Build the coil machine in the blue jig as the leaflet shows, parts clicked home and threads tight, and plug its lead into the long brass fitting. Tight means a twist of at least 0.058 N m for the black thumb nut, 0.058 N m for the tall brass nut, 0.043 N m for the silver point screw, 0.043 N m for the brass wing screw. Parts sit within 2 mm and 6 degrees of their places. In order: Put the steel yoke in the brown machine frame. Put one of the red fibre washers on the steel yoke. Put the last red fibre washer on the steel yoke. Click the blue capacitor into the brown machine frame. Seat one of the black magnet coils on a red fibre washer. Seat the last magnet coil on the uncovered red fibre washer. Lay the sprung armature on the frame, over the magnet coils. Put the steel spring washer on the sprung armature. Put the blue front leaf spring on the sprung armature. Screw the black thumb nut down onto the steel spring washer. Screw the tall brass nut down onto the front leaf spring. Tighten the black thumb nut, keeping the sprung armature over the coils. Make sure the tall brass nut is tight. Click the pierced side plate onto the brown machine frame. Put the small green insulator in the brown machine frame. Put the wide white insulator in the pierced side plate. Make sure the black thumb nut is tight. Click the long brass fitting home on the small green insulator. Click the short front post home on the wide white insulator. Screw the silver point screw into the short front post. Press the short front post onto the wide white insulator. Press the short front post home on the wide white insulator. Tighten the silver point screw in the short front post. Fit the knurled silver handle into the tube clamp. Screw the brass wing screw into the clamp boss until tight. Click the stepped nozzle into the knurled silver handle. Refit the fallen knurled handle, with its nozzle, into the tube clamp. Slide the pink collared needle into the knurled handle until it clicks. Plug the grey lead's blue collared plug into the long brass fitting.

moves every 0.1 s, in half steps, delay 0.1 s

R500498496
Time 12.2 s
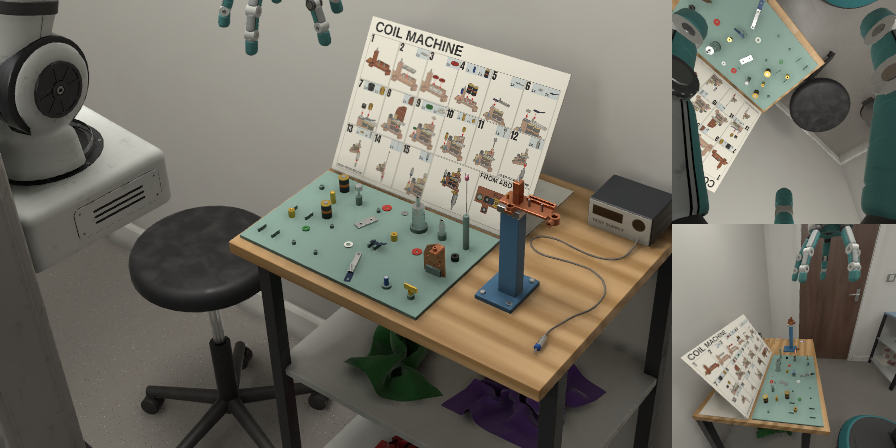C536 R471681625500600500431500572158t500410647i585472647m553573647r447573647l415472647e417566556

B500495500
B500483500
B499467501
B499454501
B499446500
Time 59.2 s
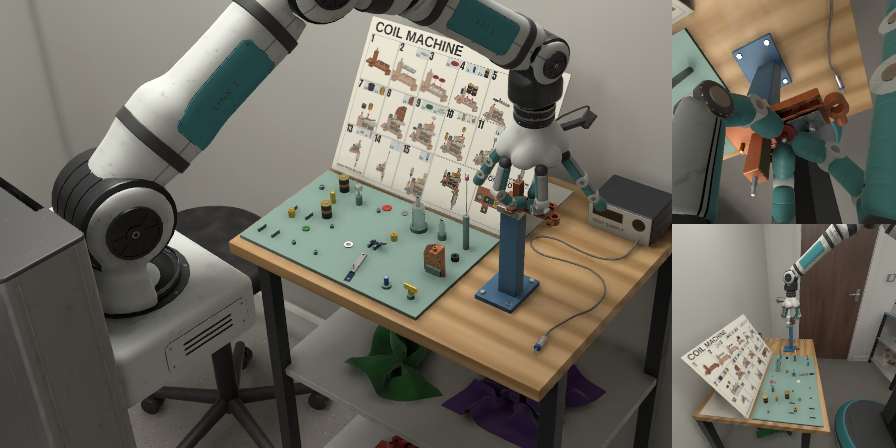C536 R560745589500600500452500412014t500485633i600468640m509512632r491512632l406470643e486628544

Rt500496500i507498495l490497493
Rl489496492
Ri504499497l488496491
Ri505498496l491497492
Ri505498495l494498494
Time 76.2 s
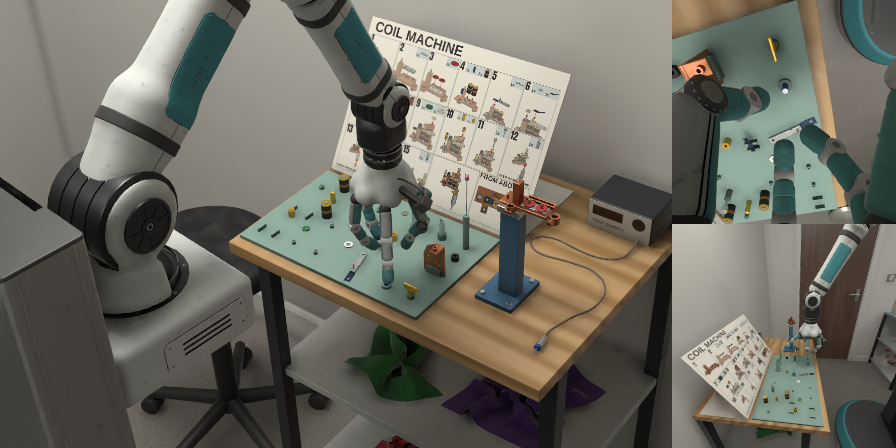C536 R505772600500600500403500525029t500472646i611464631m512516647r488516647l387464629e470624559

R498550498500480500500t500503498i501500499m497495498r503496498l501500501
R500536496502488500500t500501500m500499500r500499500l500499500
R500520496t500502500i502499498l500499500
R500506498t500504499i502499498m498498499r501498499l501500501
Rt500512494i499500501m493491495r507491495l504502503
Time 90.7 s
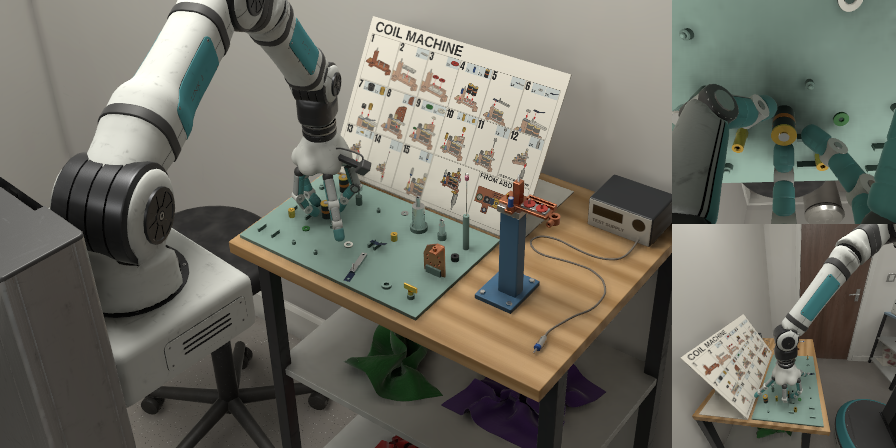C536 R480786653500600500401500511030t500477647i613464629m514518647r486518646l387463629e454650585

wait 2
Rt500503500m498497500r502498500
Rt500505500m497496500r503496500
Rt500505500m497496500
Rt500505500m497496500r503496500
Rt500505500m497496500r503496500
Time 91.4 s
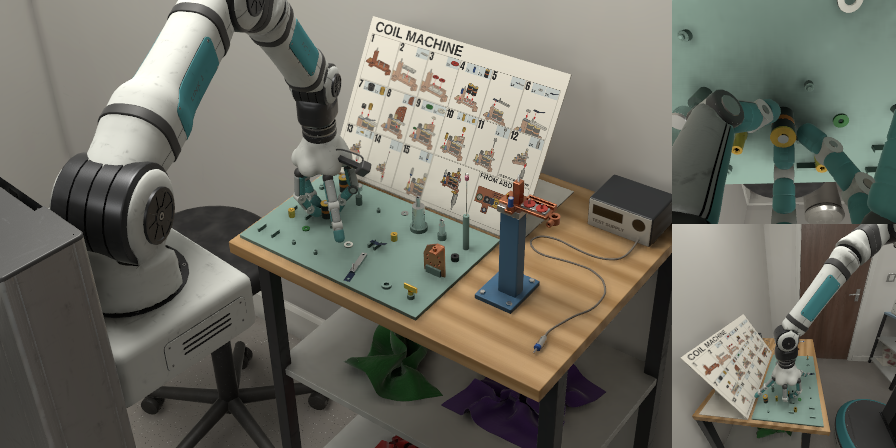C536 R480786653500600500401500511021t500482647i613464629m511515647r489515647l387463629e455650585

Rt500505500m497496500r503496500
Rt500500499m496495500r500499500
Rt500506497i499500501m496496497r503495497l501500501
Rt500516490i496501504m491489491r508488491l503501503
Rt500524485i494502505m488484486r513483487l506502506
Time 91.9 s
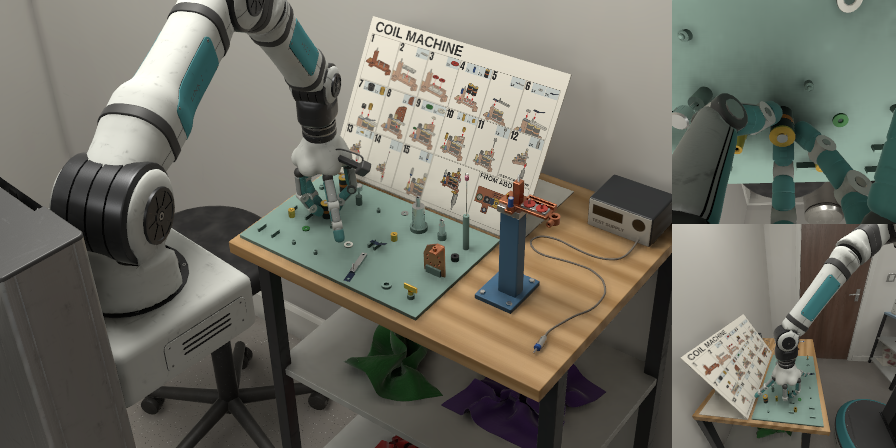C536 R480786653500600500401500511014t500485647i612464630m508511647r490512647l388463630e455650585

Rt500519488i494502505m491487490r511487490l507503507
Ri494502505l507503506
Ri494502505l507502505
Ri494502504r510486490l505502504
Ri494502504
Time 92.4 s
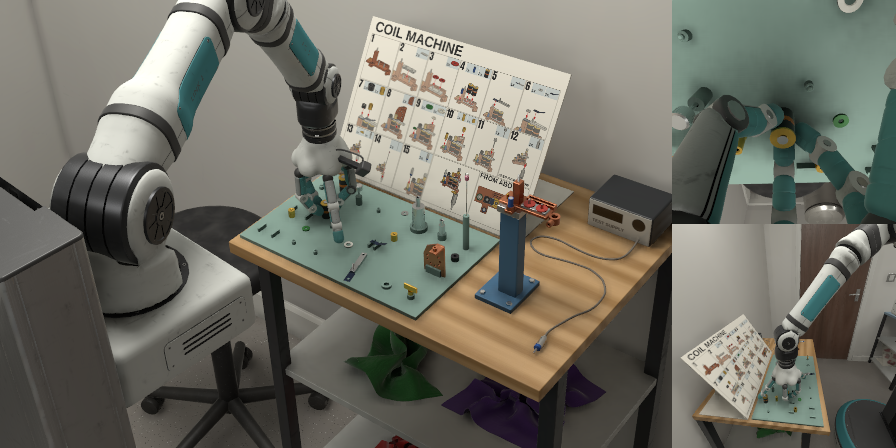C536 R480786653500600500401500511013t500486646i604467637m508511646r491512646l399467639e455650585

Ri493502504m491486490
Rt500519488i493502504l501500500
R500496498t500520487i493502504m490485489r511485489
R500488498i493502504
R504480496m490485488r511484488l504501502
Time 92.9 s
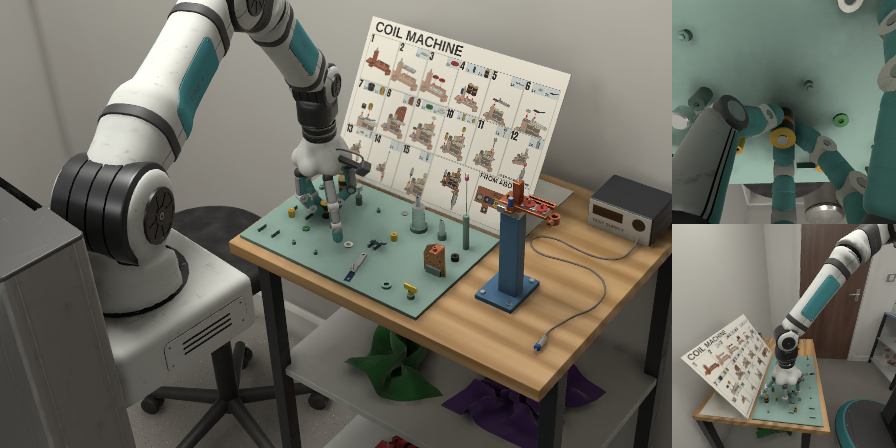C536 R480785653500600500401500511013t500486646i593470643m508511646r491512646l401468640e454650585

R515470487500504500500t500521486i496501502m489484488r512484488l506502503
R533462476500512500500l506502503
R555454458500524502500r512483488l505502503
R577448443500536502500l505502502
R588444434500548500500
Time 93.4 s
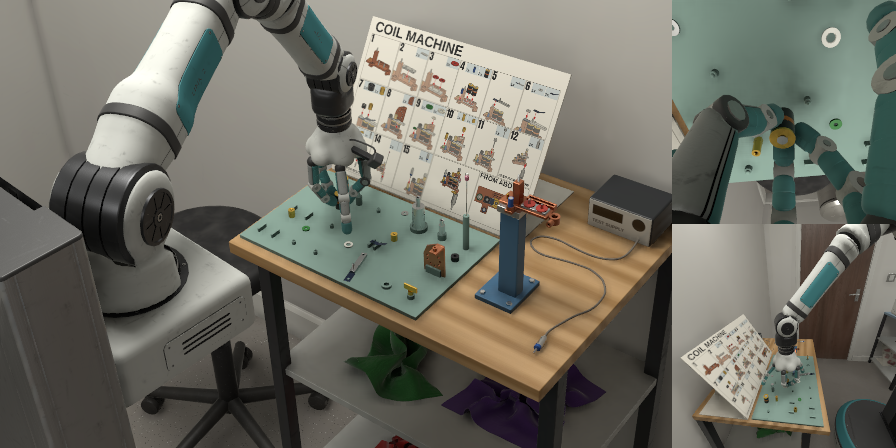C536 R489777647500600500403499523013t500486646i589471645m508511646r491512646l408470644e458643581

R592444432500556500500t500522485m489483487r512483487
R594442432500562500500t500524483m488482486r513481485
R592440432500568500500
R588436432500572500500
R586432434498574500500
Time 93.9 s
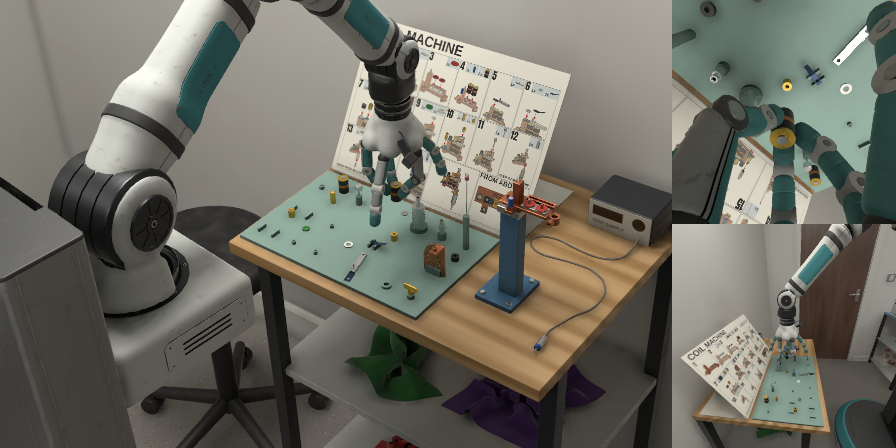C536 R513762629500600501431499572013t500486646i589471645m508511646r491512646l411471645e468631568

R582426435498576500500
R578422435500578500500
R574416437500578498500
R570412437500578500500
R566406440500576500500
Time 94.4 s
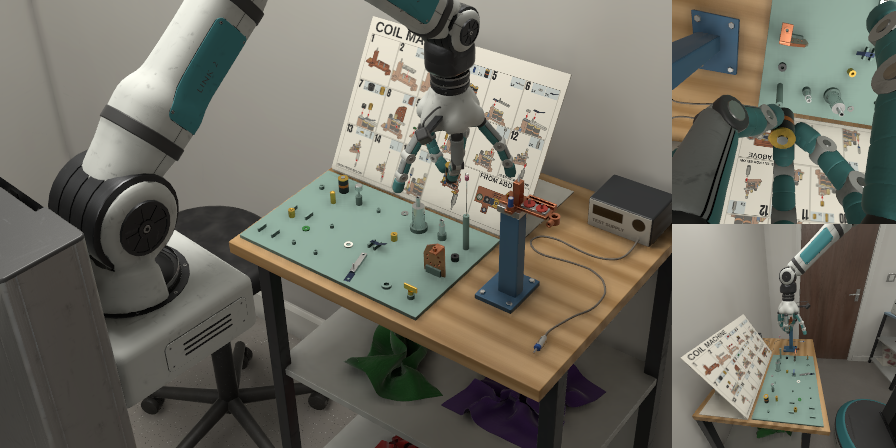C536 R536739611501600501502499600013t500486646i589471645m508511646r491512646l411472645e473620552

R564404440500574500500
R562406440500570498500
R564422438500566500500
R568462434500562500500
R564512438498556500500
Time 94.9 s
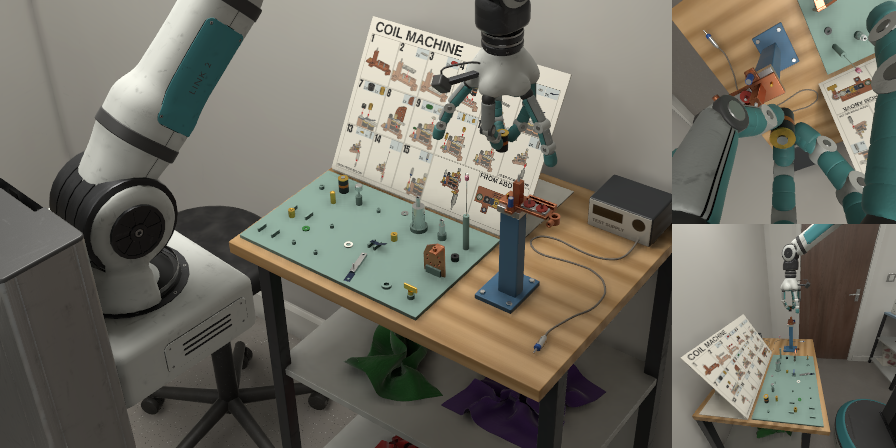C536 R553719594502600501562498579013t500486646i589471645m508511646r491512646l411471645e475615541

R541560459498546500500
R519582481500534498500
R503572492500520498500
R498546496500510498500
R498518498
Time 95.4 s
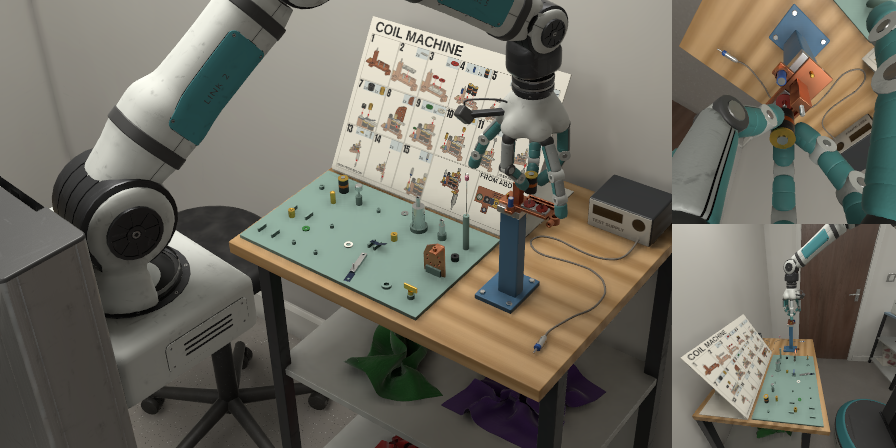C536 R560734588502600500581499559013t500486646i589471645m508511646r491512646l411471645e482621542

hold
hold
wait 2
R498498500
hold
hold
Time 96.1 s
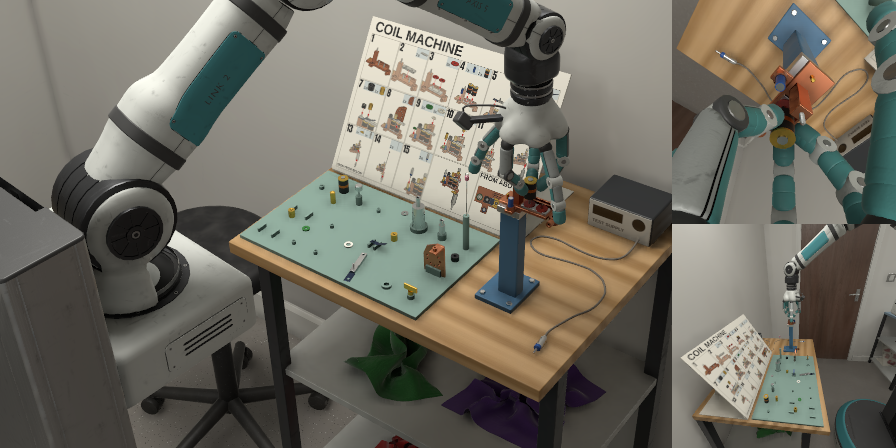C536 R559736589502600500581498558013t500486646i589471645m508511646r491512646l411471645e482622542

R498498498
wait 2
R498502498498500500500
R498506500496500500500
R498506500
R500504498
R500502496
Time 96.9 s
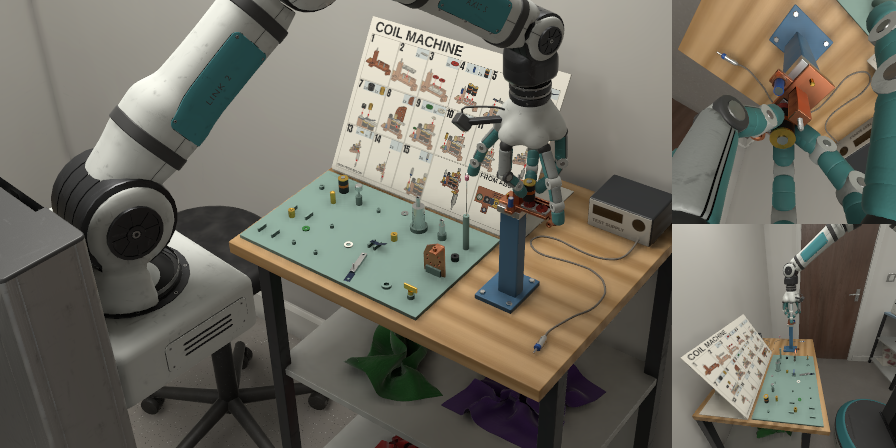C536 R559737589502600498581499558013t500486646i589471645m508511646r491512646l411471645e483623543

R500502498
R498502498
hold
hold
R498500498
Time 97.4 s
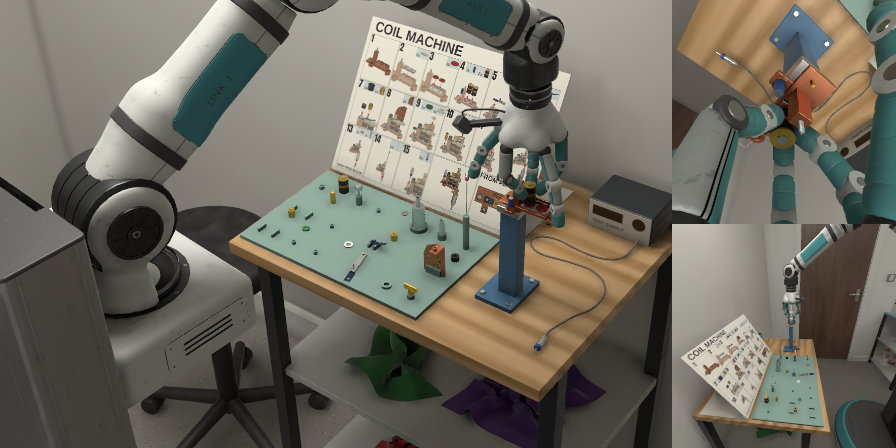C536 R559738589502600498581499558013t500486646i589471645m508511646r491512646l411471645e483623543

R498502498
R498504498
R498504498
R498504498t499524484m489481486r514481485
R498504498t499524484
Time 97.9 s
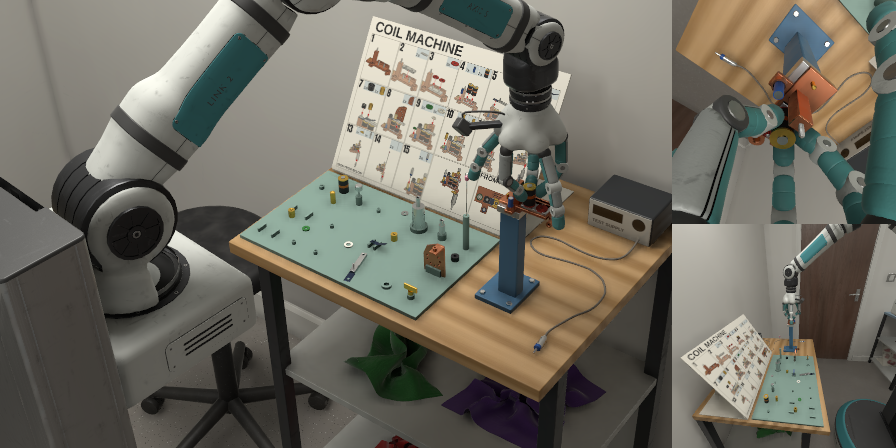C536 R559739589502600498581499558012t500486646i589471645m508511646r491512646l411471645e483624544

R498506498t499524484
R498510498t499523484
R498510498t499523484
R498514498t499523484
R498516498t499523484
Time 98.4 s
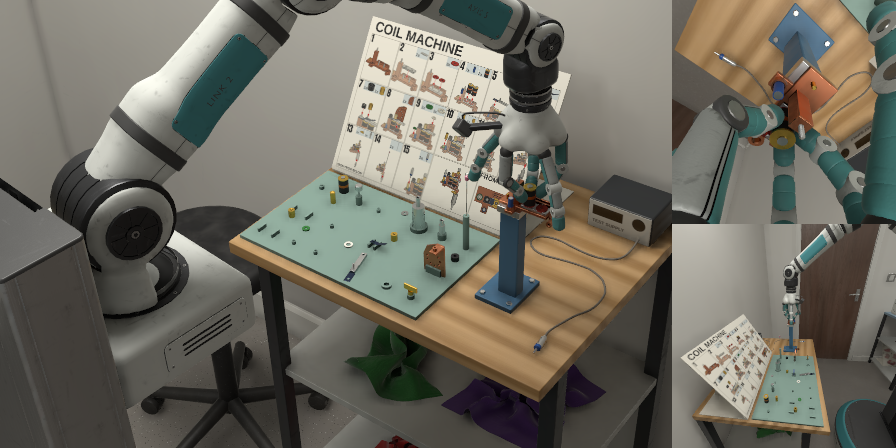C536 R560739589503600498581499558012t500486646i589471645m508511646r491512646l411471645e484624544

R496518498t499523484
Rt499523484
Rt500524484m487482486
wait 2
R498514496
R498508496
R498504498
R498500498
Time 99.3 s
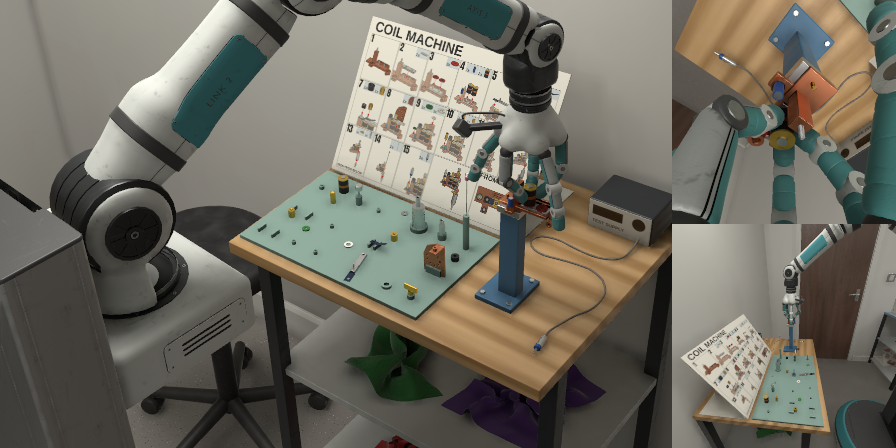C536 R559739589503600498581499558012t500486646i589471645m507511646r491512646l411471645e484625544

R496496498
R496492498
R498492498
hold
hold
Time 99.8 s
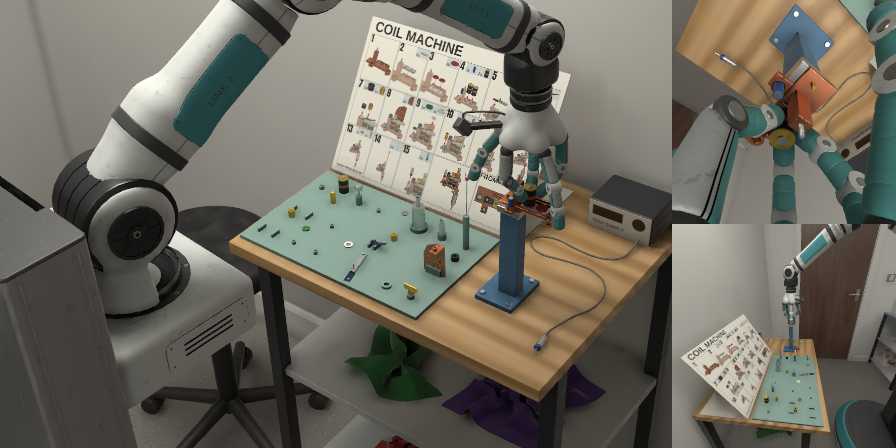C536 R559739589502600498581499558013t500486646i589471645m508511646r491513646l411471645e483624544

Rt500513492m493490493r507490493
Rt500499500m500499500r500499500
Rm500501500r500501500
R498494498
Rt500500499m500500499r500500499
Rt500499499i502500499m501501499r500500499l498499499
Rt500495500i504499498m504504499r498503499l496499498
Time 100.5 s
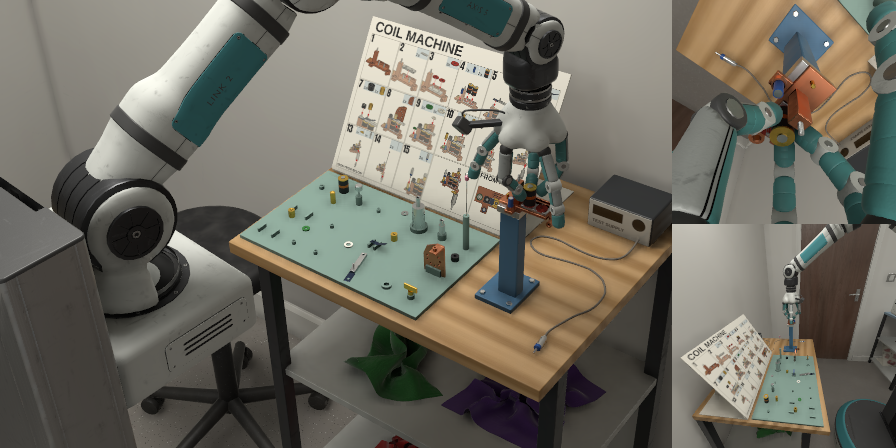C536 R559738589502600498581499558018t500484646i589471645m509513647r490515647l411471645e483624543

Rt500495500i513496492r497503499l486495493
Rt500496501i513496492l484495491
Ri513496492m501502501r499501501l487496491
Ri511496492r500500501l492497493
Ri509497492l492497493
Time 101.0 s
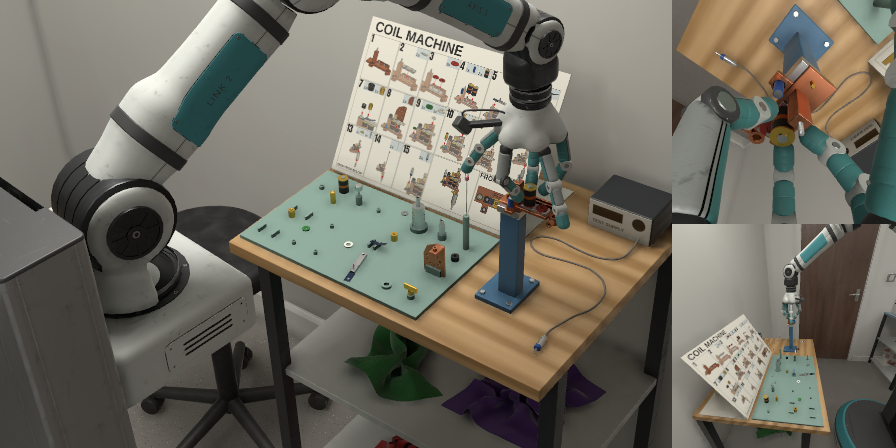C536 R559738589502600498581499558027t500479646i603467637m512517646r487518646l396466637e483624544

Ri506498494
hold
hold
R498472498t500499500m501501500r499501500l499500499
R492448505500498500500
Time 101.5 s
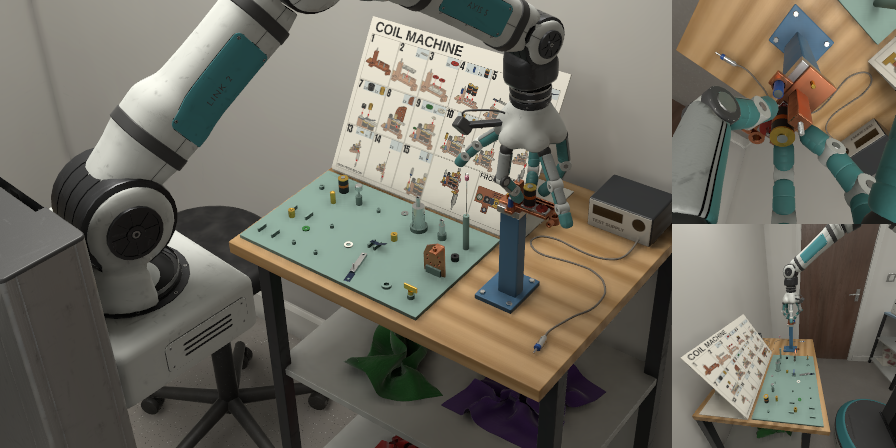C536 R559738589502600498581499558027t500478647i612464629m512518647r487517647l388464630e483623543

R472446530500494500500
R448464557500488500500t500499500
R431488579500484500500
R425512585500480500500
R425528585500478502500
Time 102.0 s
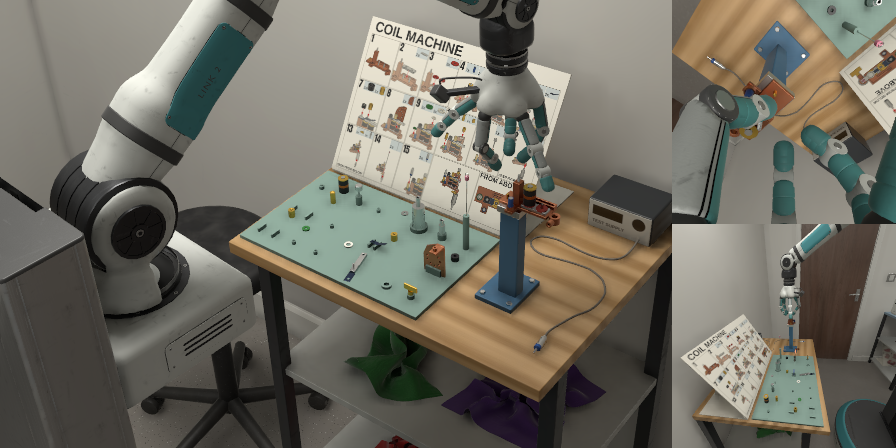C536 R548729602503600498575499566030t500477647i612464629m513519647r486518647l387464629e475619548

R427534583500476502500
R429538581502476502500
R429540579502474502500
R429542579502472502500
R429544581502472500500
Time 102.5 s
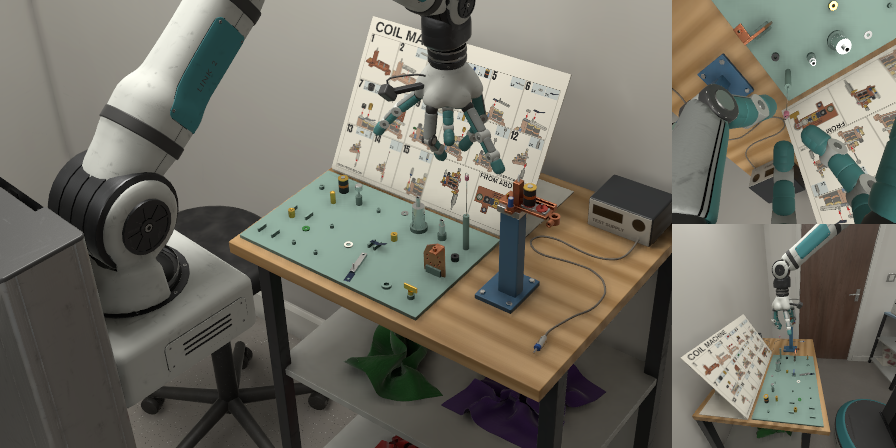C536 R529740625502600498558500581030t500477647i612464629m513519647r486518647l387464629e470625561

R429546579502474500500
R431546579502474502500
R433546576502472502500
R433548576502472502500
R433552576502474502500
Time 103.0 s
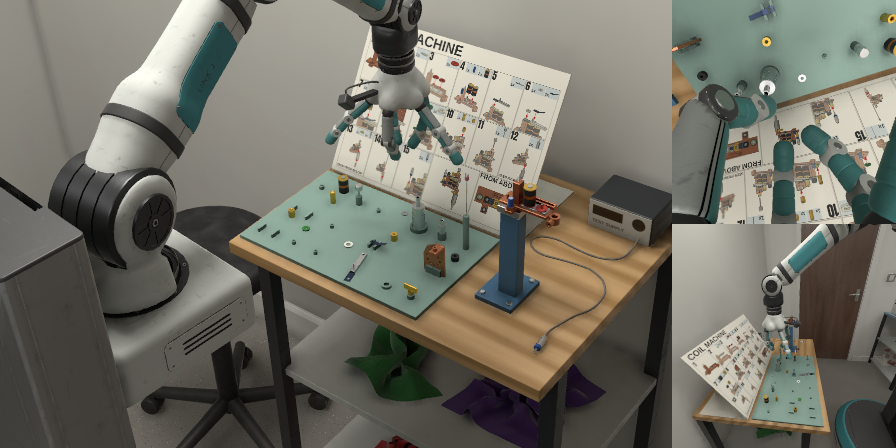C536 R512751645501600499538500592030t500477647i612464629m513519647r486518647l387464629e465634572

R433554574502476500500
R434558572502480500500
R438560570502482500500
R448562559502484502500
R459560547502486502500
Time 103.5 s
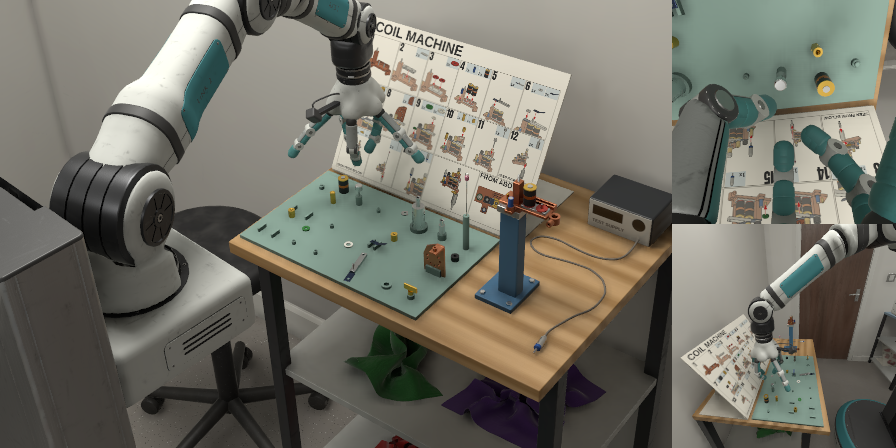C536 R493769668501600499516500599030t500477647i612464629m513519647r486518647l387464629e458657587

R474550528502492500500
R489538511502496500500
R496518500
hold
hold
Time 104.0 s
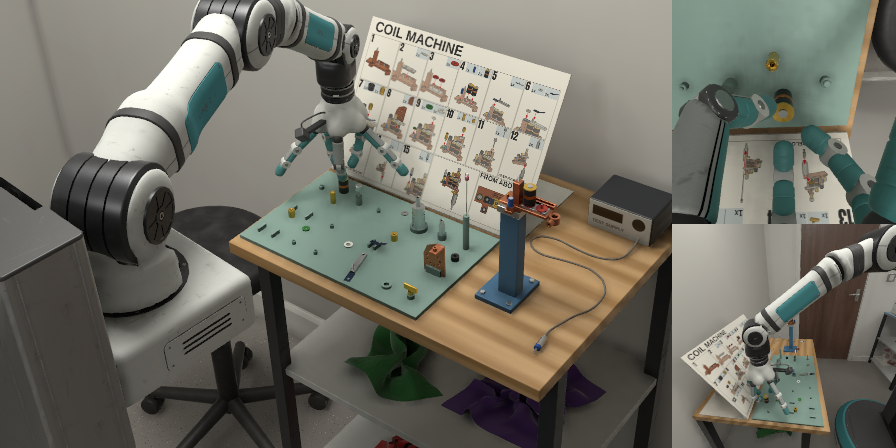C536 R488779673500600500511500599030t500477647i612464629m513519647r486518647l387464629e456666589

R500498498500500500500
hold
hold
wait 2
R500496496
R502496494
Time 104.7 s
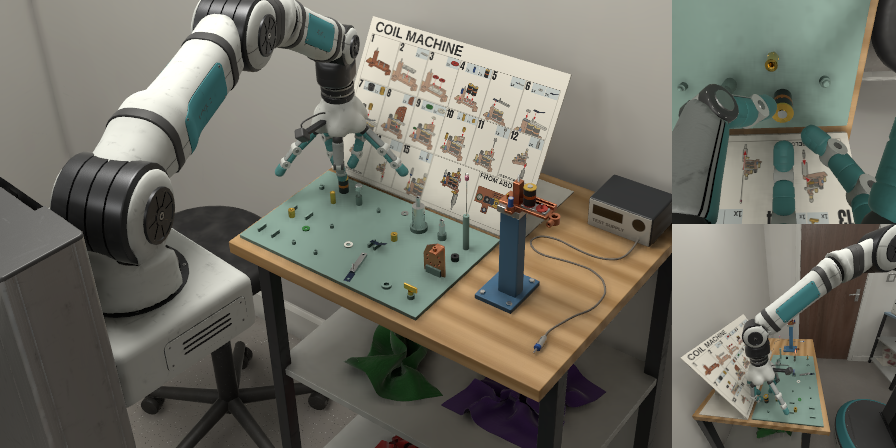C536 R488779673500600500511500599030t500477647i612464629m513519647r486518647l387464629e456667589

hold
hold
hold
R496516496
R494534494
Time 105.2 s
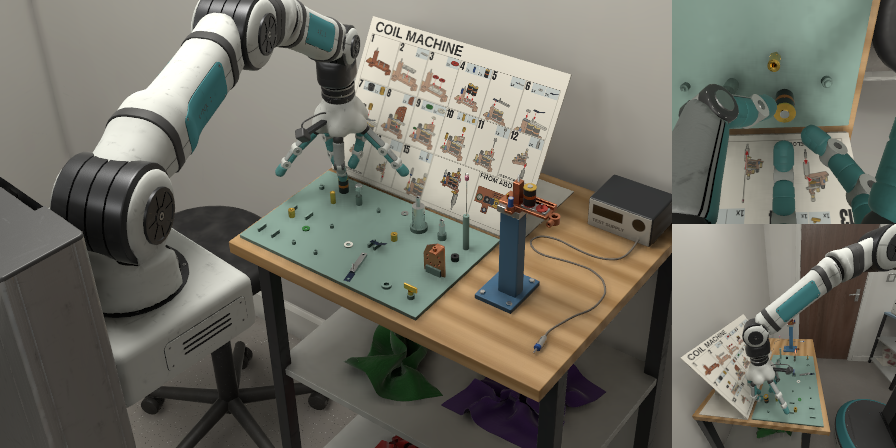C536 R488779673500600500511500599030t500477647i612464629m513519647r486518647l387464629e456667589

R496534494
R500520496
R500508496
hold
hold
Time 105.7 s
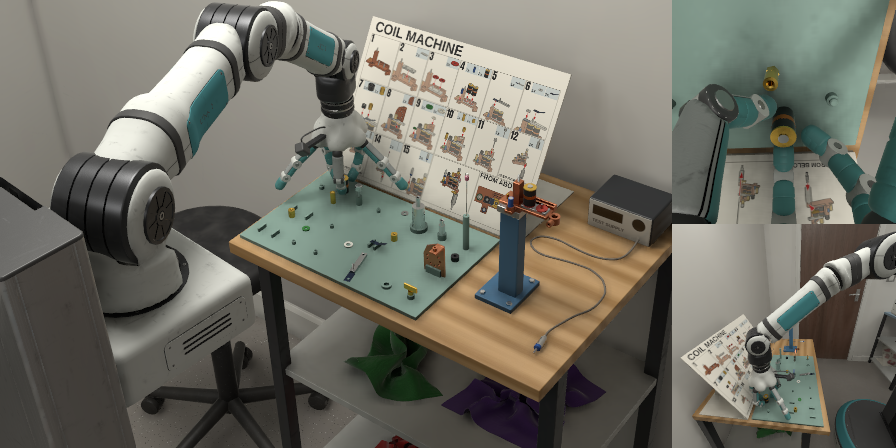C536 R488786673500600500511500599030t500477647i612464629m513519647r486518647l387464629e456671590

Rt500504500i501500500m498497500r503497500
Rt500505500m497496500r504496500
Rt500505500m497496500r504495500
Rt500505500m497495500r503495500
Rt500505500m497495500r503495500
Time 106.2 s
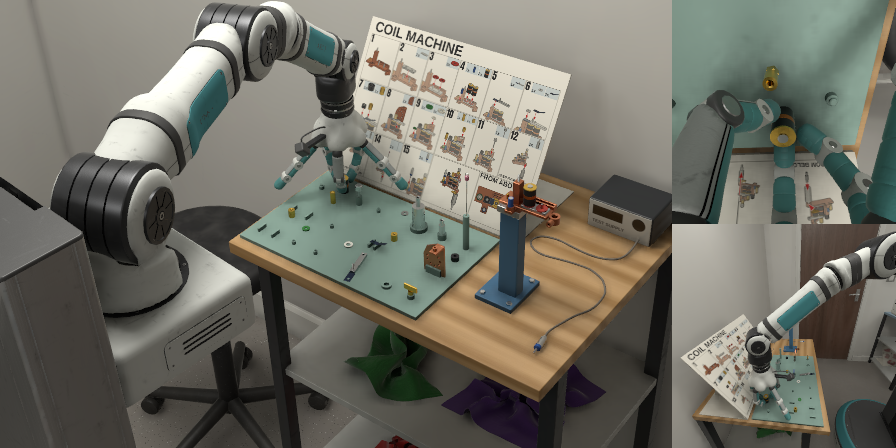C536 R488786673500600500511500599019t500482647i613463629m510515647r490514647l387464629e456671590

Rt500505500m497495500r504495500
Rt500500499m496495499r501499499
Rt500507496i499500501m496495497r504494496l501500501
Rt500517490i497501503m491489491r509487490l505501504
Rt500525484i494502506m488484486r513482486l506502505
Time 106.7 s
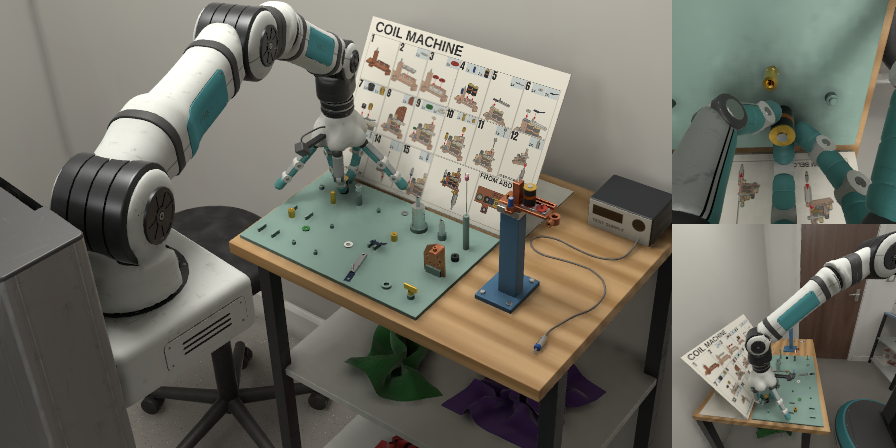C536 R488786673500600500511500599013t500484647i612464630m508511647r491512647l388464630e456671590

Rt500520488i492502506m491487490r511485489l506502505
Ri493502506l506502505
Ri494502505l506502505
Ri494502504l506502504
Rm492486490l506502504
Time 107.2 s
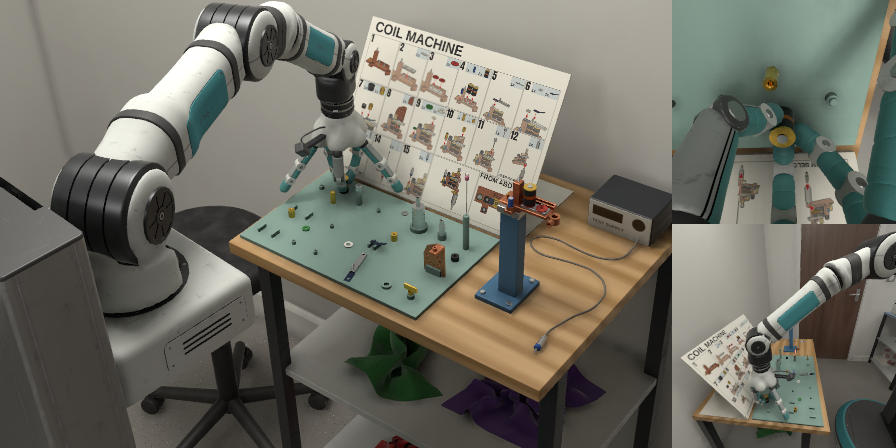C536 R488786672500600500511500599013t500485647i602467638m507511646r491511647l398467638e456671590

R500492498i497501502l506502504
R500486498i495502503l507502504
R502474496i494502504l507502504
R502462494i495501503l506502503
R513446487i497501502l505502503
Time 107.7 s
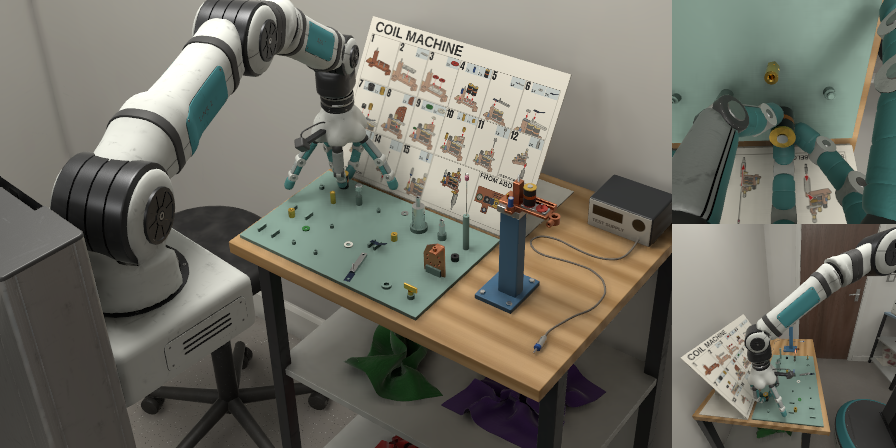C536 R488782672500600500511500599013t500485647i595469643m508511646r491512647l406470643e456669590

R533432476
R558428462500502500500
R577436449500508500500
R588450440500514500500
R596462438500516500500
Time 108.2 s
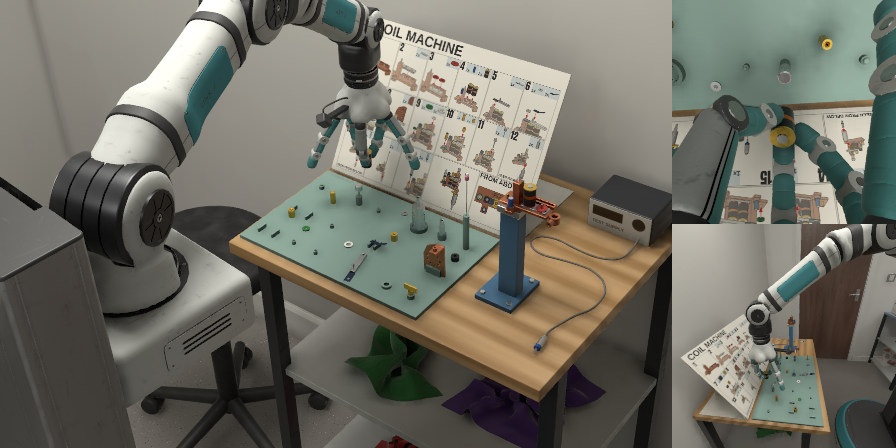C536 R504765662500600501516499599013t500485647i593470644m508511646r491512647l410471645e463652582

R598470436498518500500
R596472434498520500500
R592470430500522500500
R589464426500524498500
R583456425500526498500
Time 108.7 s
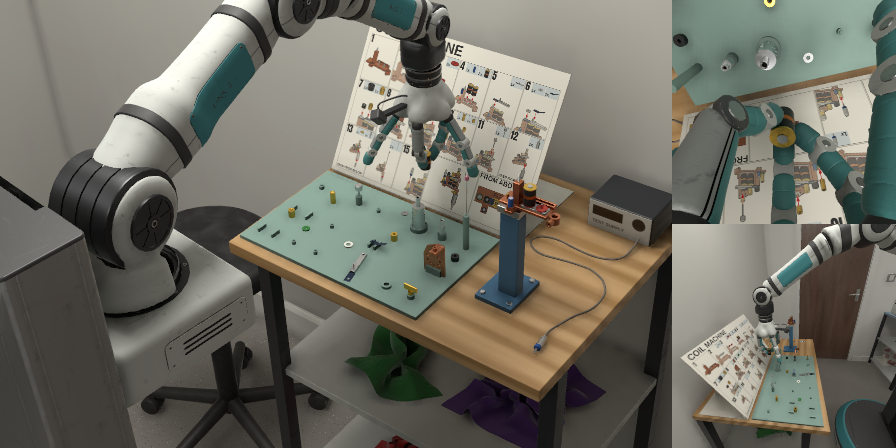C536 R529758644500600500535500594013t500485647i593470644m508511646r491512647l410471645e475646572

R577448423500526498500
R569442419500526500500i501500499m493486490
R563436418500526500500
R557430418500526500500
R549424417498526498500i498500501m493486491r510485490
